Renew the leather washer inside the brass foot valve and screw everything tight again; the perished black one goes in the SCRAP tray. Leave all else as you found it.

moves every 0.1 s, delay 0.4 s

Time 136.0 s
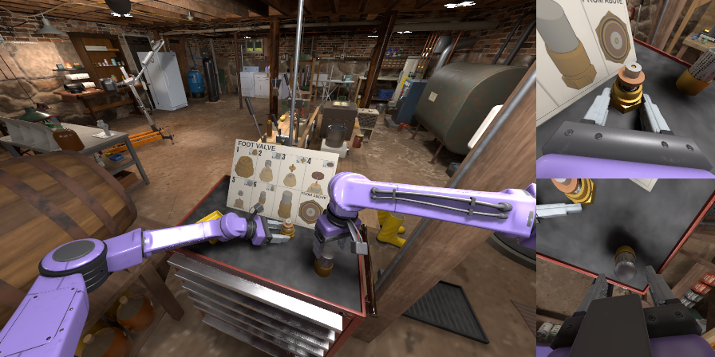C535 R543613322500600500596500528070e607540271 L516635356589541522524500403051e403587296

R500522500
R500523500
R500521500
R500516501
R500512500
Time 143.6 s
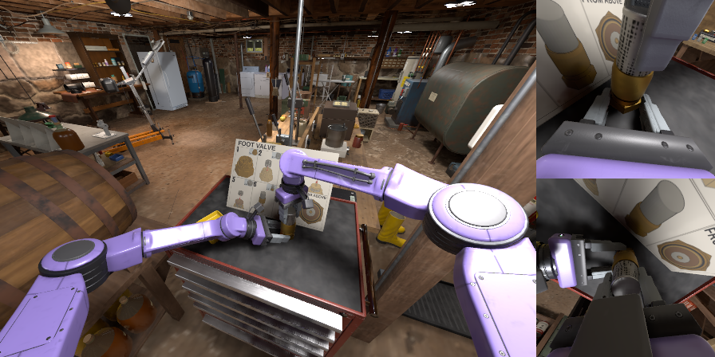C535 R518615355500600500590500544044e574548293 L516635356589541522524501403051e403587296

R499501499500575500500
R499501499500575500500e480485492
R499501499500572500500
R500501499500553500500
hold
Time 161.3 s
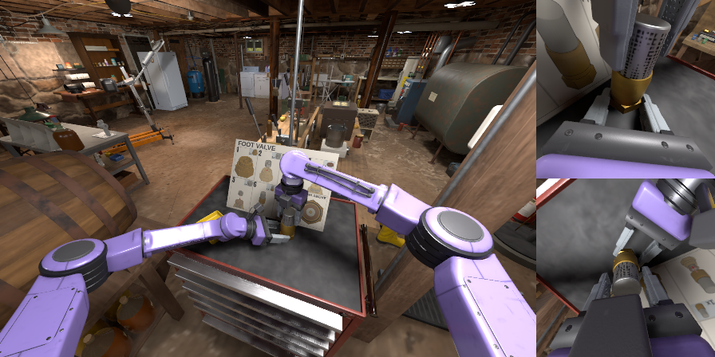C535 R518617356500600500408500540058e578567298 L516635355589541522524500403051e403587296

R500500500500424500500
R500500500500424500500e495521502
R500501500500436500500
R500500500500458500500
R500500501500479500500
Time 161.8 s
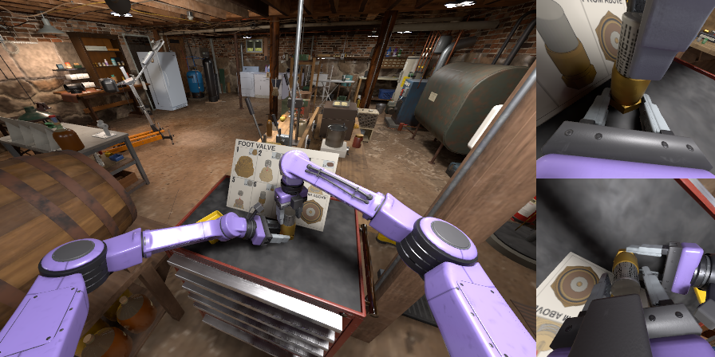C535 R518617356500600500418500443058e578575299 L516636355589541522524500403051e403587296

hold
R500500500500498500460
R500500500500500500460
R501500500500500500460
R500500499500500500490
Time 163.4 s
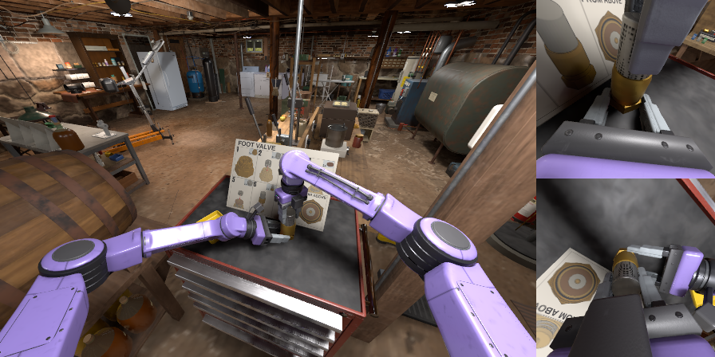C535 R518616356500600500404500473044e578571298 L516635355589541522524500403051e403587296

R500501499499573500500
R500501499499573500500e496480497
R500500499499574500500
R499500499500574500500e495482497
R500500499500574500500
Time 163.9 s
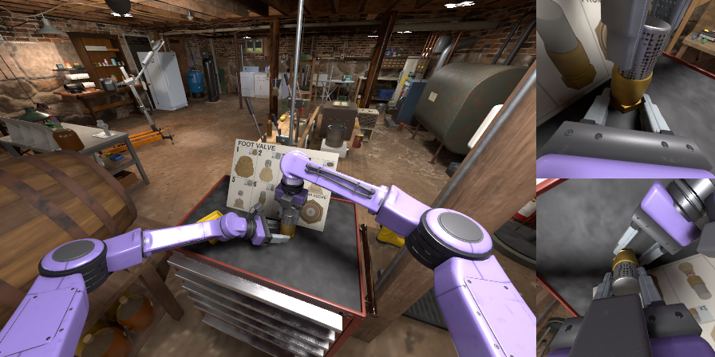C535 R518617356500600501424499565044e578564297 L516635355589541522524500403051e403587296

R500500499500573500500
R500500500500573500500e492481496
R500500500500573500500
R500500500500573500500
R500500500500573500500e490482495
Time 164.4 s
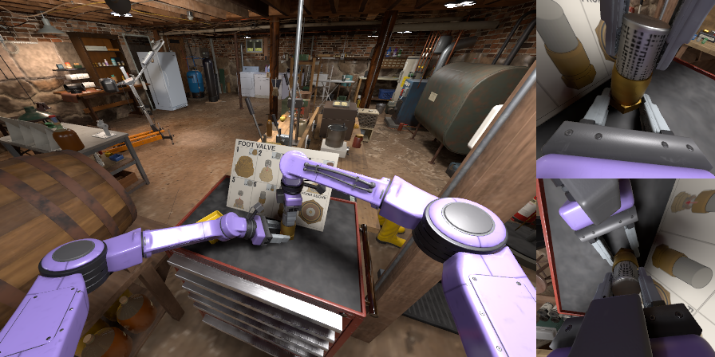C535 R518617356500600501512499599044e576556296 L516635355589541522524500403051e403587296

R500500499500573500500
R500500500500573500500
R500500500500573500500e488482493
R500500500500573500500
R500500500501573500500
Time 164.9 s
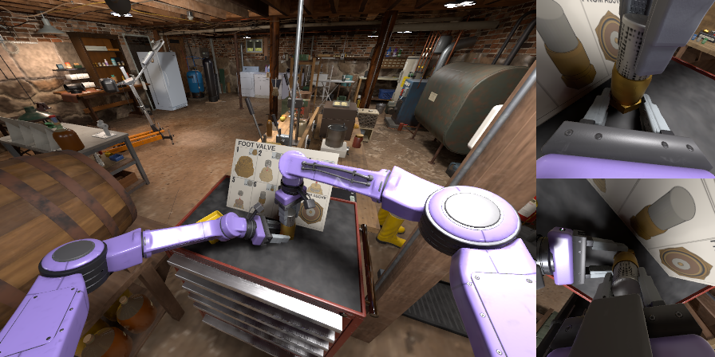C535 R518617356500600500589500545043e573549294 L516635355589541522524500403052e403587296

R500500500501561500500e488486494
R500500500501540500500
hold
R500500500500507500500
hold
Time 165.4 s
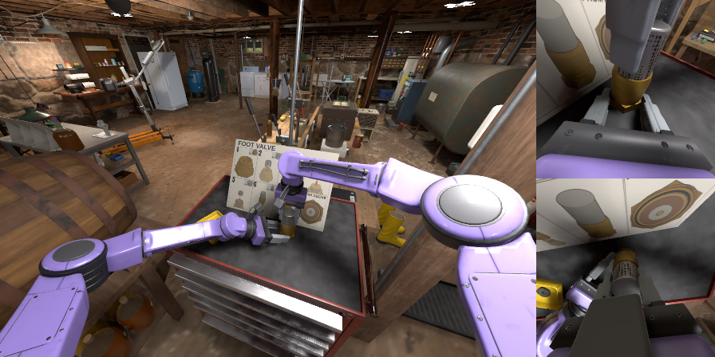C535 R518617356500600500587500451043e567542291 L516635355589541522524500403052e403587296

hold
hold
R500500500500513500500
R500500500500526500500
R500500500500537500500
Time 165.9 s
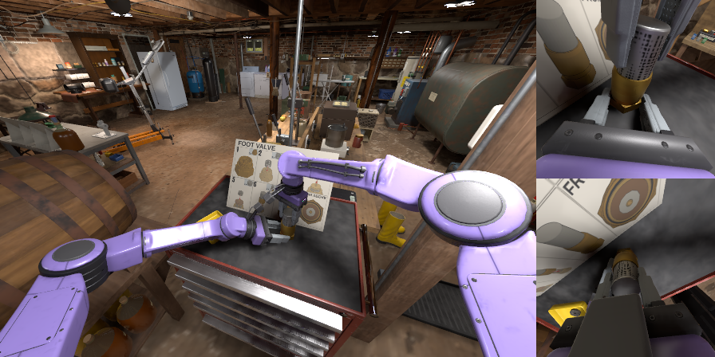C535 R518617356500600500572500431043e567541291 L516635355589541521524500403051e403587296

R500500500500539500500
R500500499500530500500
hold
hold
R500500500
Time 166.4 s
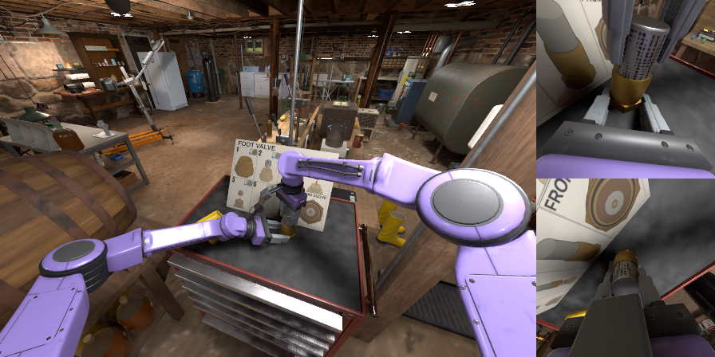C535 R518617356500600500553500415043e565540290 L516635355589541521523500403052e403587296

hold
hold
R500500500501502500527 L500499501499498499529
hold
L500500500
R500500500500500500500 L500501500500500500500
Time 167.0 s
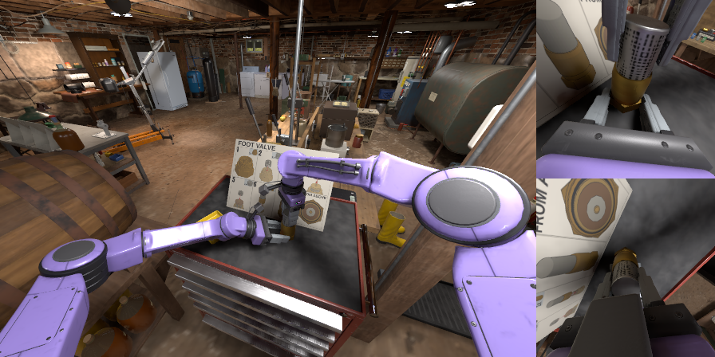C535 R518617356500600500535500406043e563538289 L516635355589541521523501403052e403587296

R500498500500500500510 L499500499500500500514
R500495500 L496498499
R500488500e503498499 L491495497
R500479500 L484492496500500501500
R503471499501498500500 L478488494499499504500
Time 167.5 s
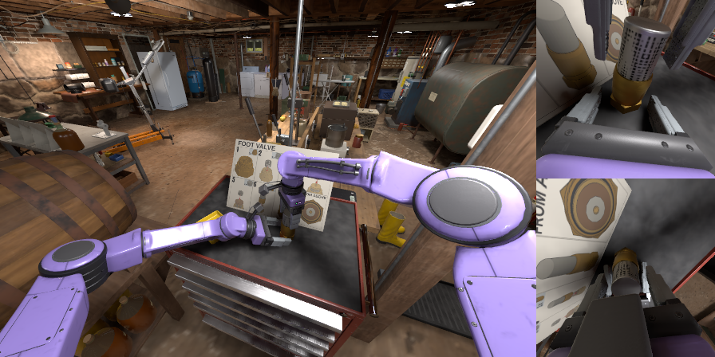C535 R518617356500600500534500406070e563538289 L516635356589541522524500403081e403587296

R507466498504495500500 L474483494497498508500
R516467496508490501514 L474479493495496513500
R526471493514483501500 L476475494493495518500
R539477491519477500500e554474466 L478473494492493523500
R549483488525470498500e566478458 L479472496491491526500
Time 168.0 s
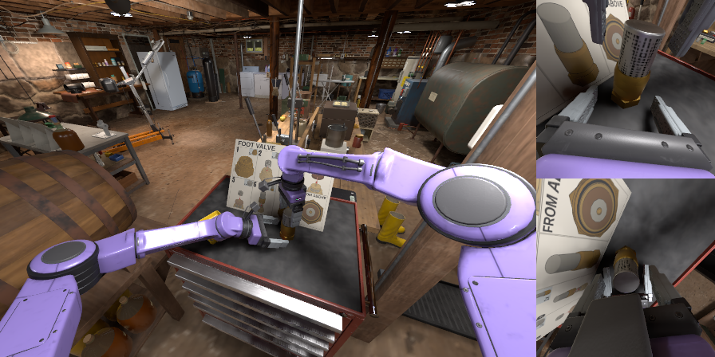C535 R518612356500600501534501406080e563536288 L512633355588542522524500403094e399585294

R551487487527468496500e570485455 L479473497491490527500
R548490487526469494500e565492455 L480475498492490525500
R538492489522475494500 L482479499494492521500
R527494492516482494500 L486484499496493516500
R517496495511488496500 L490490501
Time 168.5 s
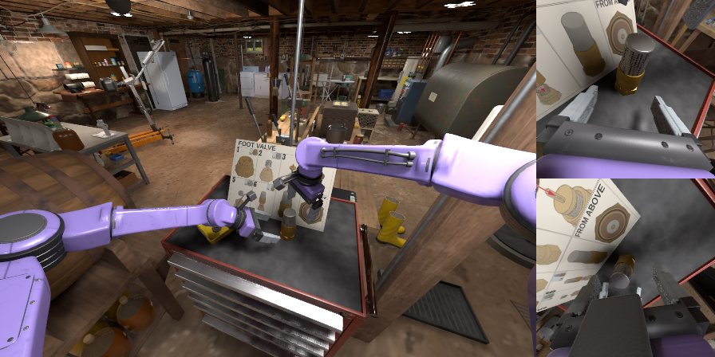C535 R531601353497597523558520421094e584525274 L502623352573565523532498405094e402552291

L494495501499497506500
L497498501499499503500
hold
hold
R500500500
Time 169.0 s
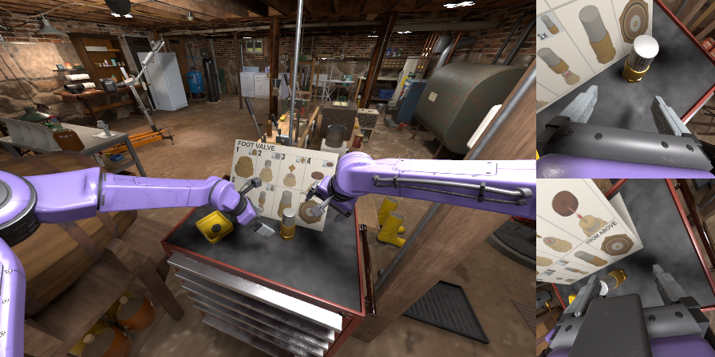C535 R543598350494589545579532447094e598525263 L497616352554580524541500409094e409538288

hold
hold
hold
hold
hold
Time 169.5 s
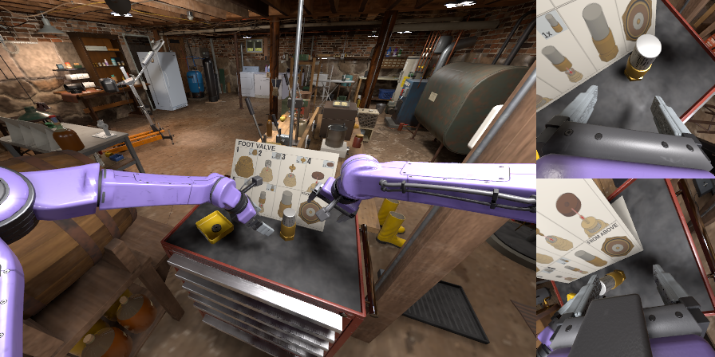C535 R544598349493588547580533450094e599525262 L496616352552582524542500409094e410537287

hold
hold
hold
hold
hold
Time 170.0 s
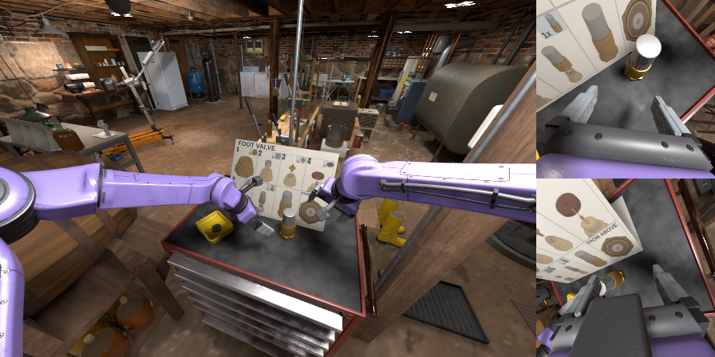C535 R544598349493588547580533450094e599525262 L496616352552582524542500409094e410537287

done
